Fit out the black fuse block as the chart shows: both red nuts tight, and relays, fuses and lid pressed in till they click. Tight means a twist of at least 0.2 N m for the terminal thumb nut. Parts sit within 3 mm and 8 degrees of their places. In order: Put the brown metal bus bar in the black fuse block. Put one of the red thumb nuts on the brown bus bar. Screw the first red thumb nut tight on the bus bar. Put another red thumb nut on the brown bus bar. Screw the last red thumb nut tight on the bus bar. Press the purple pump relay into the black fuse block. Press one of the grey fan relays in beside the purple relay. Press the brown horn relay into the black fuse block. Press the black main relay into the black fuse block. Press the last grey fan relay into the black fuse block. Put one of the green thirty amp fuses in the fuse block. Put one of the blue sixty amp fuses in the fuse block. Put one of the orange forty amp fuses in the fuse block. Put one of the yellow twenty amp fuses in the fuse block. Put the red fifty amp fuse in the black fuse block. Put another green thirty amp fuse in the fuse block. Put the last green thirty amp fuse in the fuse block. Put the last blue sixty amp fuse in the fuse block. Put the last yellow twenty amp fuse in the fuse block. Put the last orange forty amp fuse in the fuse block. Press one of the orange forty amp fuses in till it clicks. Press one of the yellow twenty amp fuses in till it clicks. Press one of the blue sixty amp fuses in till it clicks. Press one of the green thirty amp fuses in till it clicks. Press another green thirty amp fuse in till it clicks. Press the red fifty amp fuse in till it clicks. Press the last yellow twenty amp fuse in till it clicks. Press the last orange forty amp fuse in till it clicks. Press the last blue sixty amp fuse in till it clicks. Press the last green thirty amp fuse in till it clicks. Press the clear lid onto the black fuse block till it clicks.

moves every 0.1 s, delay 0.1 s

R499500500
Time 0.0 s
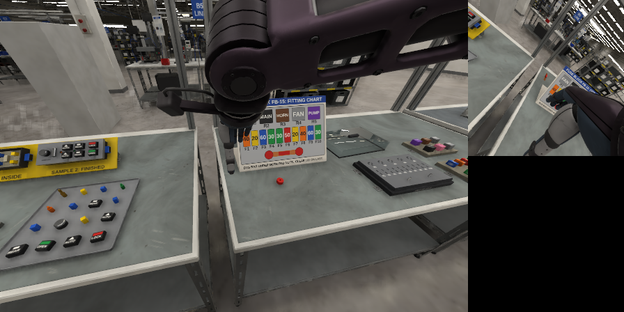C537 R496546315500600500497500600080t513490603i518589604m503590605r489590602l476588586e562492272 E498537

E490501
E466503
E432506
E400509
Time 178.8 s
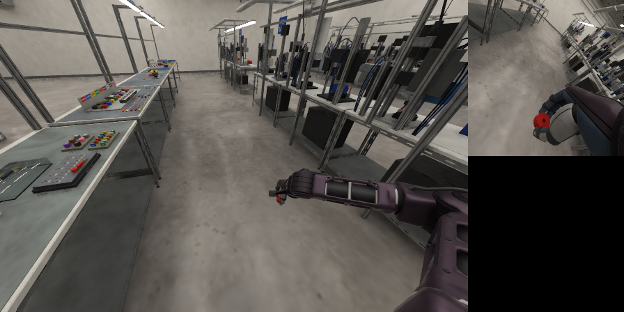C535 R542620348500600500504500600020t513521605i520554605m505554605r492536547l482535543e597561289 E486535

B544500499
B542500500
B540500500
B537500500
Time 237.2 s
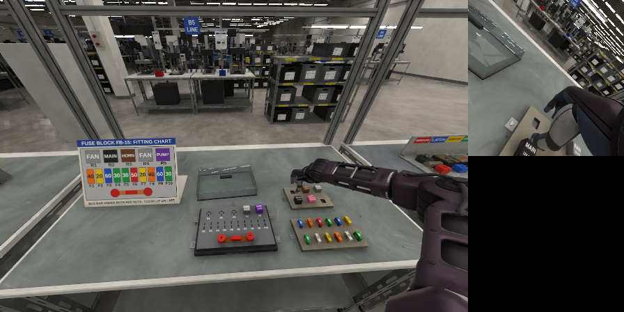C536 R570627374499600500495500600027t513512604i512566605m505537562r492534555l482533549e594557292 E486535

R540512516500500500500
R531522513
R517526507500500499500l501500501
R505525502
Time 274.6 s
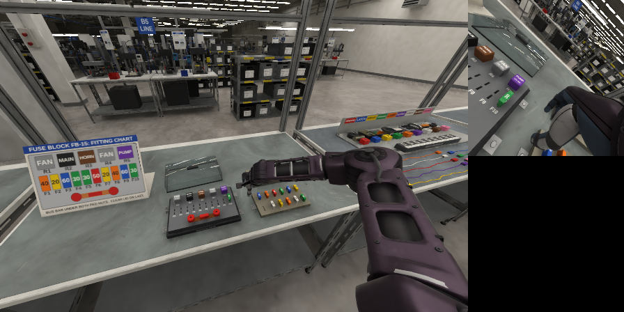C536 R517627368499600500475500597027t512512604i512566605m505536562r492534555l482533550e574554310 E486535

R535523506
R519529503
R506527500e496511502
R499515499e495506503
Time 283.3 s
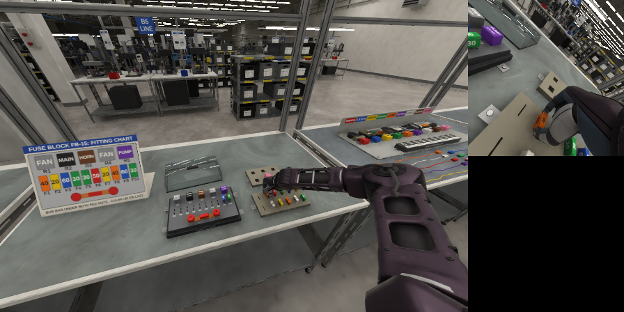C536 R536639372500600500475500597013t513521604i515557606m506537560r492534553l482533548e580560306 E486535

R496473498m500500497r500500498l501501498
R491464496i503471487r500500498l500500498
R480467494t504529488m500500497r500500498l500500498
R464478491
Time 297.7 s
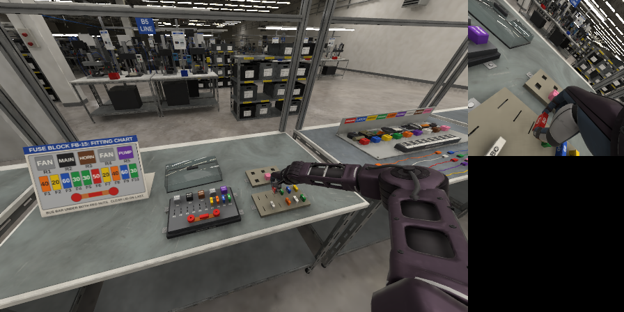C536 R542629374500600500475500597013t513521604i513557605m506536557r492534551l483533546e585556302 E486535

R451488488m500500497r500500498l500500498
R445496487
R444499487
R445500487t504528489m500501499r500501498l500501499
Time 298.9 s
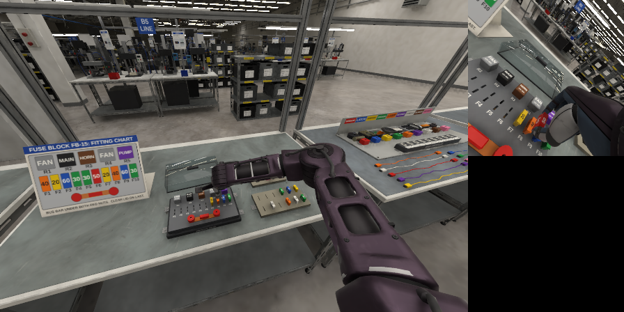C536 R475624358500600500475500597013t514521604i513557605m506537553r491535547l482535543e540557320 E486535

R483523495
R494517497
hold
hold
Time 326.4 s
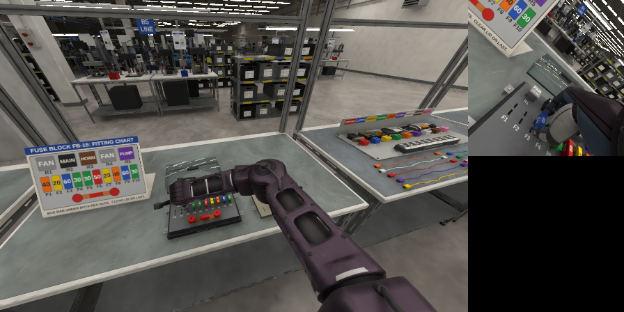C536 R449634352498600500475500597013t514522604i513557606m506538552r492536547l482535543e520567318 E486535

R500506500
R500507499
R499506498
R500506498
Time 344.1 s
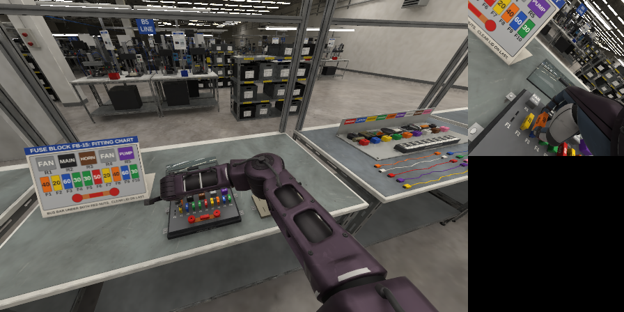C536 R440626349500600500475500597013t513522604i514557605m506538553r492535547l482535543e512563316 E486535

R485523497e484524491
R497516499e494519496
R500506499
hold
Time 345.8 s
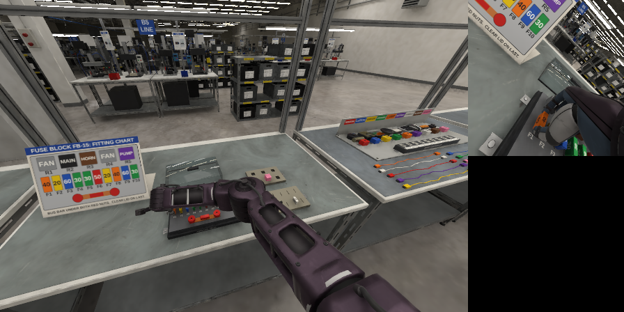C535 R436636349501600500477500597013t515522604i514557605m506538553r492536547l482535543e507576313 E486535

R500501500t500498500i500502500
R501499499t500496500i500504500
R500494499t500494500i500506500m500499502r500500501l500500501
R499488499500499501500t499494500i499506500m500499506r500497503l500498504
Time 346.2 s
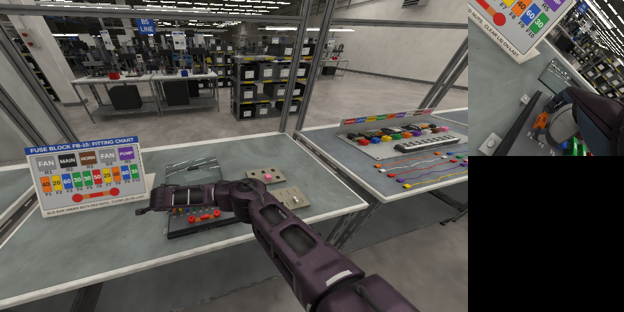C536 R437635349501600500477500597019t514517604i514561605m506537553r492536547l482535543e507576312 E486535

R499485498500498501500t499497500i499502500m500499507r500498505l500499503
R500487498t499499500m499499506r500499503l501498504
R500492499t499501500m499500504r500500502l500500503
Rr500500502
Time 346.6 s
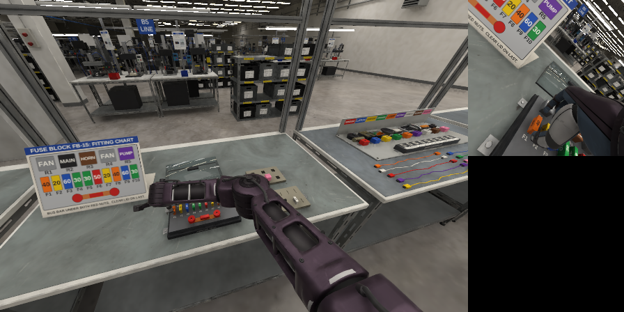C536 R436631349500600500475500597023t513514604i513564605m505536560r492534551l482533547e509574314 E486535

Rm500501502l500500501
Rr500500502l500500501
Rt500506500i500494500r500500503l501499502
Rt500512500i500488500
R499500498t500512500
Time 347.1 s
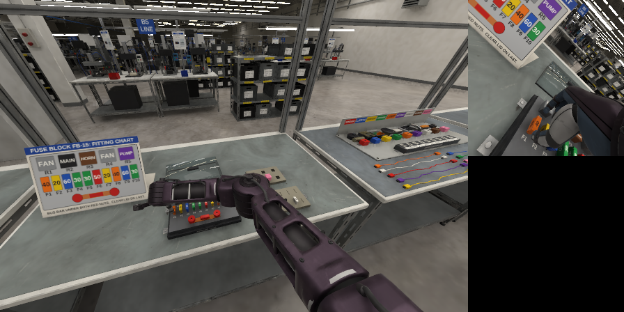C536 R436631349500600500475500597016t513520605i513559605m505537562r492533555l482533550e509574314 E486535

Rt500504499i500495499
Rt501516494i502484494m500500498r500500498l500500498
R500500499t500503499i500496499m500499500r500501500l500500499
Rt502517494i503483494m500500499r500501499l500500498
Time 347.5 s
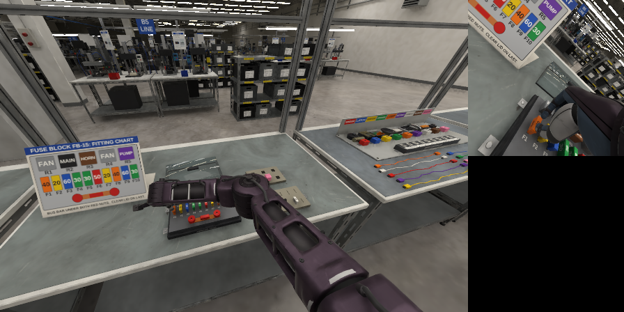C536 R436631349500600500475500597000t513533602i514544602m505537561r492534554l482533549e509574314 E486535

Rt503524488i505477487m500500497r500500498l500500498
R500500499t499496503i499505503m500500501r500500501l500500501
R500503499t499495502i498505502m500500501r500500501l500500501
R500508499t500492503i499508503m500500503r500500502l500500502
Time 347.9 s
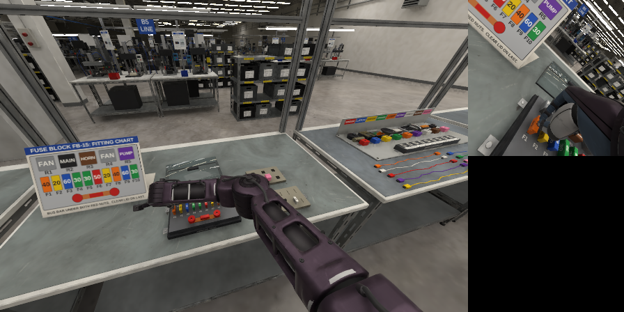C536 R436631349500600500475500597000t513533603i514546604m505536561r492534555l482533549e509575313 E486535

R500513498t500496501
R500516498
R500516499500500500500
R500510499i499503501
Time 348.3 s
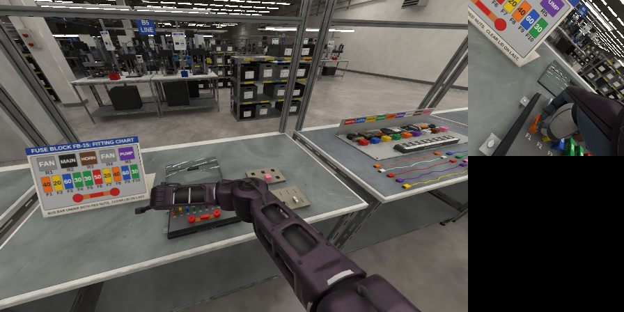C535 R436634350499600501475499597000t513530604i514548605m505537563r492534555l482533550e508577314 E486535

R500499500
R502489500t500497501i499503501
R511487503
R521493504t500499500i500500499
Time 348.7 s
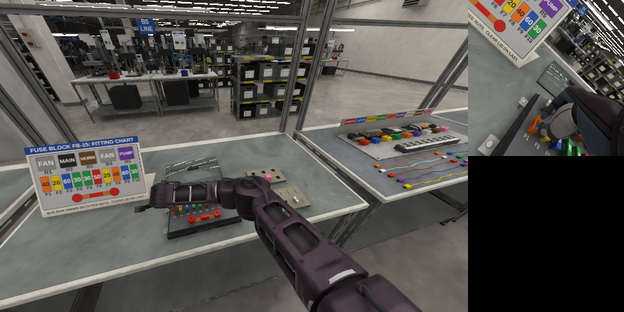C536 R439631349500600500475500597003t513528604i513550606m505537563r492534555l482533550e512575314 E486535

R517501503t500501500i500499500
R506507500t500501500
R500514499
R498517499
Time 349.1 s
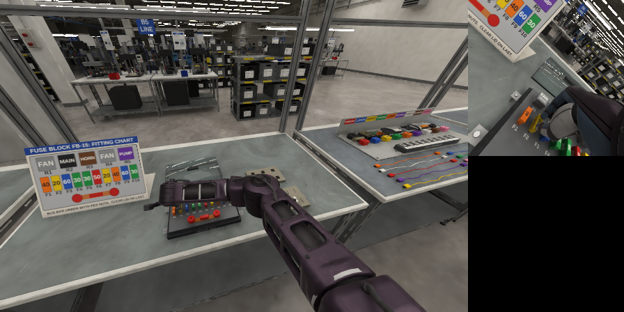C535 R442633351499600500475499597001t513529604i513549605m505537563r492534555l482533550e515576315 E486535

R500516498i500501500
R501511498
R500500499
R502489500t500498501
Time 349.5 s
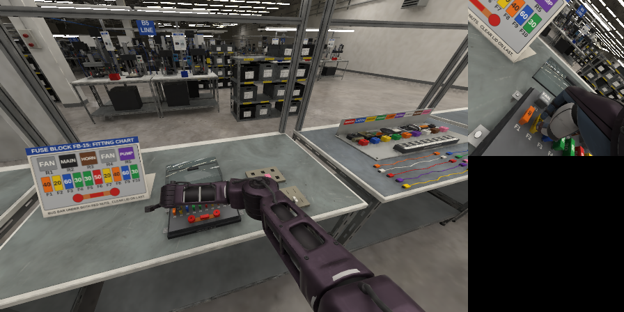C535 R442634351499600500475499597001t513530604i513550605m505537563r492534555l482533550e515577315 E486535

R511487503
R521493504
R517501502
R506508500
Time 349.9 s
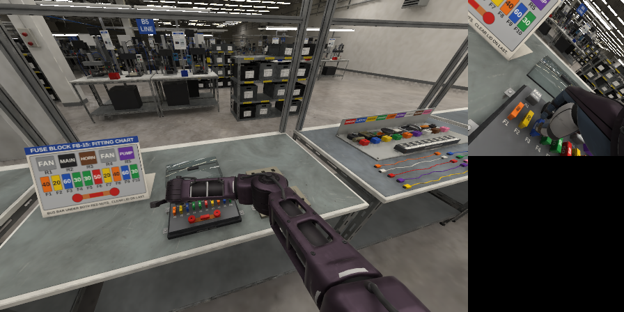C536 R448631352500600500475500597002t512528605i513550605m505537563r492534555l482533550e521576317 E486535

R500514500
R498517499t500501499
R500516498e497505498
R500510498
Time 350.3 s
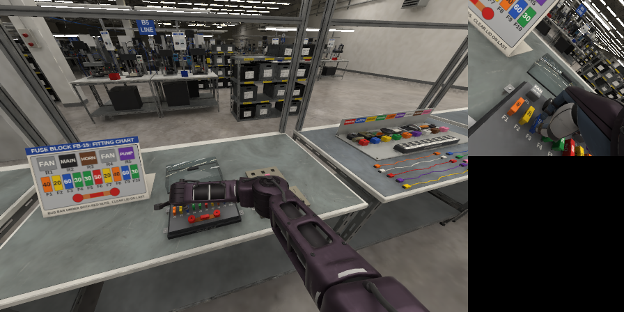C535 R448634353499600501475498597002t512528605i513549605m505537563r492534555l482533550e521578317 E486535

R500500499
R502489500t501502500
R511487503
R520493503
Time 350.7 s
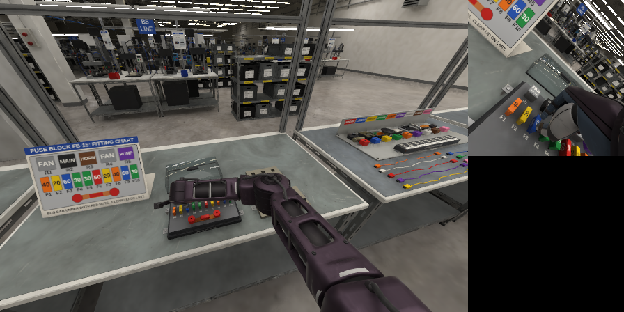C536 R451631352500600500475500597001t513529604i513550605m505537563r492534555l482533550e524575317 E486535

R517501502
R506507500t500499500
R500514500
R498517499
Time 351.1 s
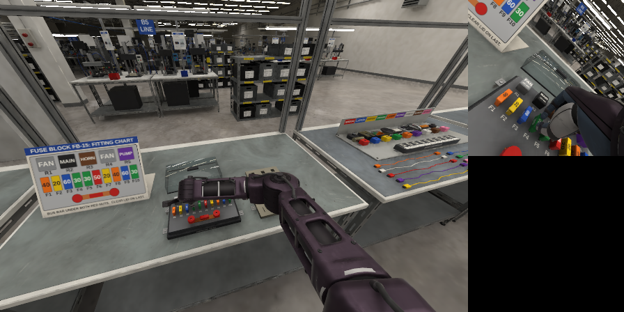C535 R455633354499600500475499597002t513529605i513549605m505537563r492534555l482533550e527577318 E486535

R500516498
R500510498
R500500499t500502500e500495502
R502489499
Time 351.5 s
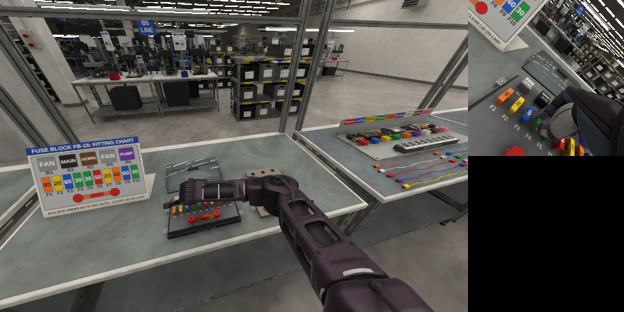C535 R455634354499600501475499597002t513528605i513549605m505537563r492534555l482533550e527577318 E486535

R511487502
R521493504
R516501503
R506507500
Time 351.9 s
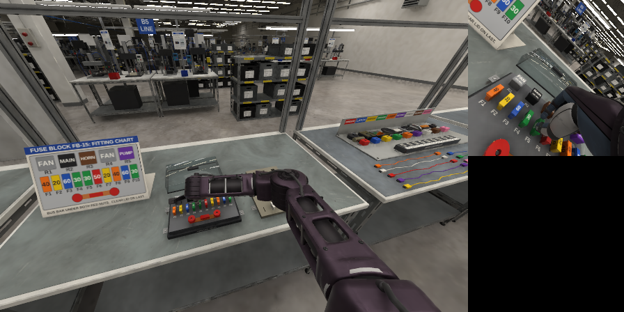C535 R461631355499600500475500597001t513529605i513550605m505537563r492534555l482533550e533575318 E486535

R499514499
R498517499
R500516498
R501510499t500499500
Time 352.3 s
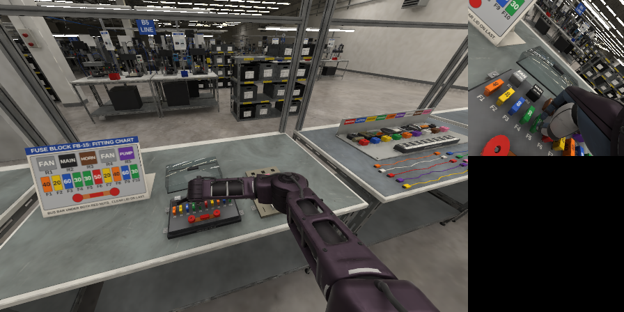C535 R461634356499600501475499597000t512531604i513550605m505537563r492534555l482533550e533577319 E486535

R500500500
R500489500e502491502
R499487499e502490502
Re501494501
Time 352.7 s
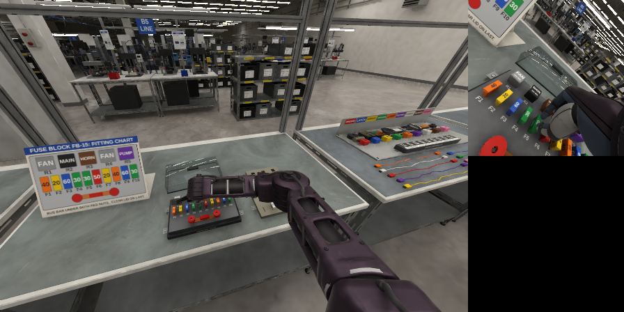C536 R461631355500600500475500597002t512529604i513550605m505537563r492534555l482533550e534575318 E486535

hold
hold
hold
hold
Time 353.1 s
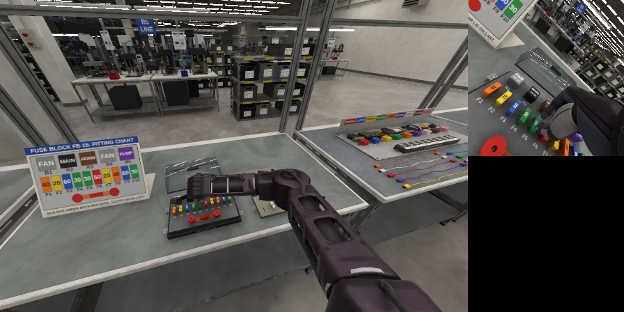C536 R461631355500600500475500597002t512529604i513550605m505537563r492534555l482533550e534574318 E486535

R511499502
R522500505
R518504503
R506508500
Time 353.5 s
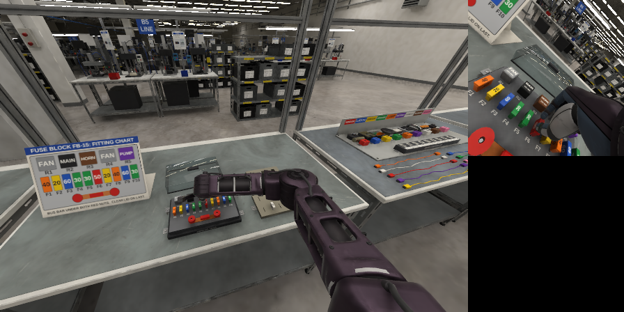C536 R468632357500600500475500597002t512529604i513550605m505537563r492534555l482533550e539574318 E486535

R499513499
R498517499
R499516498
R500510498t501502500
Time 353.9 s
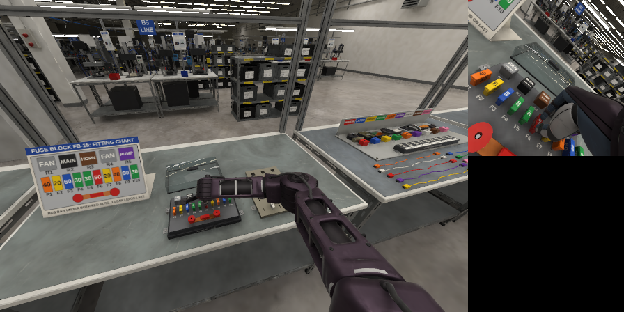C535 R467634358499600501475498597003t512527605i513548605m505537563r492534555l482533550e539577319 E486535

R500500499
R502489500t501502500
R511487503e511489502
R520493503e517491501
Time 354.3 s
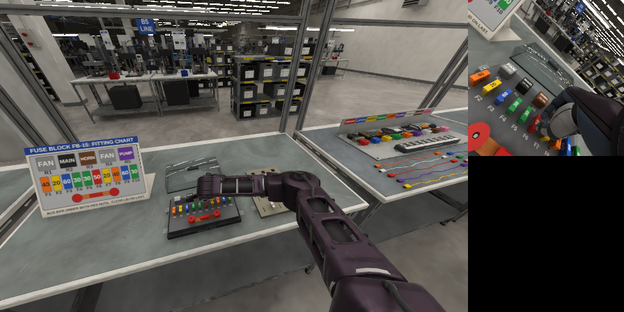C536 R470631357500600500475500597001t513529605i513550605m505537563r492534555l482533550e542574318 E486535

R516501502
R506508500
R500514499
R498517499
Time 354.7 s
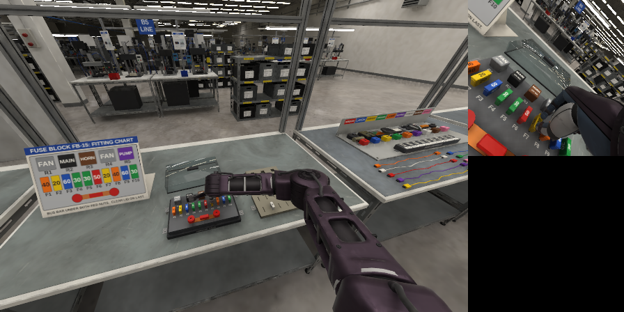C535 R474633359499600501475499597001t513530605i513549605m505537563r492534555l482533550e544574318 E486535

R500517499t500499500
R501513499
R500500500
R502489500
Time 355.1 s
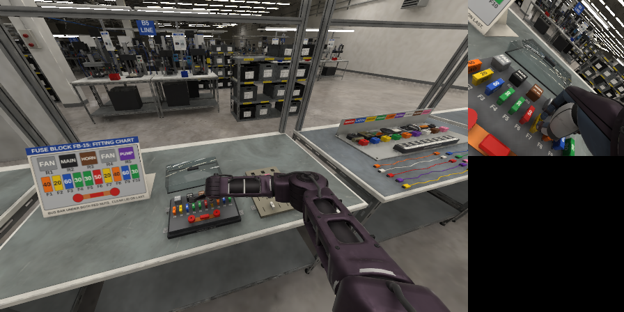C535 R474634359499600500475500597000t513530604i513549605m505537563r492534555l482533550e544575318 E486535

R511487503i499502500
R520492504i500501500
R515501502i500500501
R505508499i500499500
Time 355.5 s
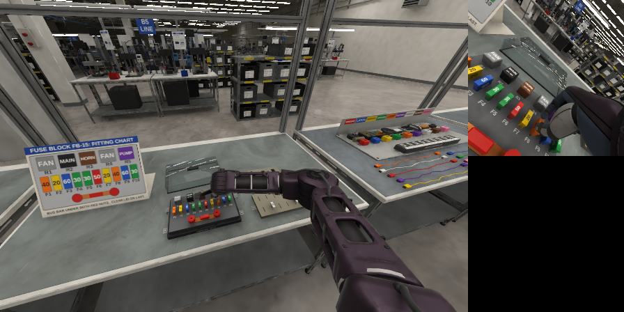C535 R480631360500600500475500597002t513529605i513550606m505537563r492534555l482533550e550574317 E486535

R500514499i500499500e499504499
R498517499
R500517498
R501512499i500502500
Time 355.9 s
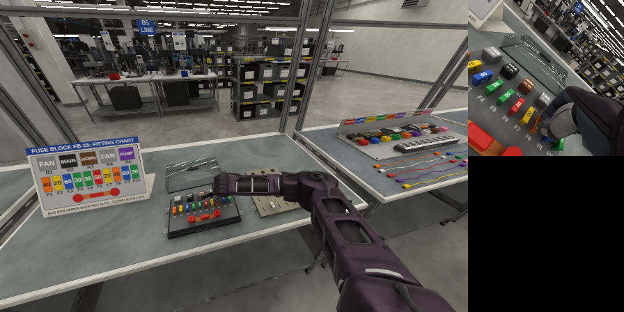C535 R480634361499600501475498597000t513530604i513549605m505537563r492534555l482533550e549575318 E486535

R501500499
R502489500
R511487503
R520493503
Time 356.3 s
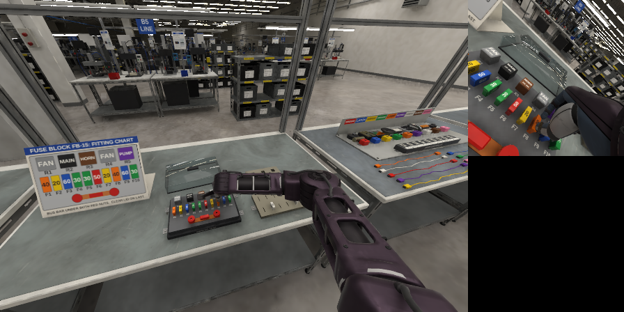C536 R482631360500600500475500597002t513529605i513550605m505537563r492534555l482533550e552573316 E486535

R516501502
R506507500
R499514500
R498517499
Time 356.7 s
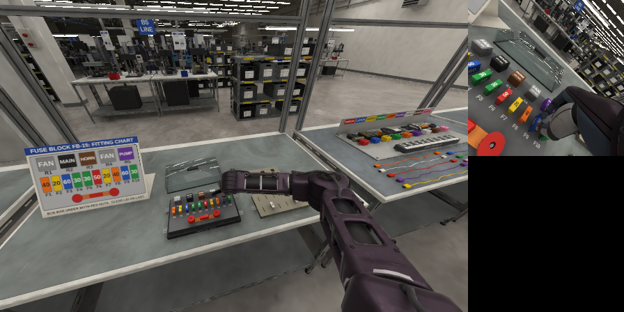C535 R486633362499600501475499597002t513528605i514549605m505537563r492534555l482533550e555574316 E486535

R500516498t500501500e499505499
R501513499t500503499
R501499500t501510497i501494498m500500498r500500499l501500499
R502489500t502518494i502487495m500500497r500500497l501500498
